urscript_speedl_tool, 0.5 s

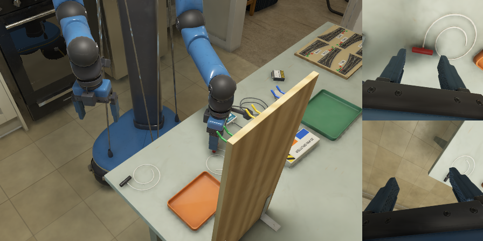R -244 681 691, 0 100 0, 99 0 -11, 94. L 119 818 716, 0 100 0, -35 0 -94, 60. Camera 867, 0 71 70, 100 0 0

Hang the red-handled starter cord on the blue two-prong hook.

speedl(in_tool([0.000, 0.000, 0.000, 0.00, 0.00, 0.00]), a=5) # right
rq_move(0) # right
speedl(in_tool([0.002, 0.000, 0.059, 0.00, 0.00, 0.00]), a=5) # left
rq_move(92) # left
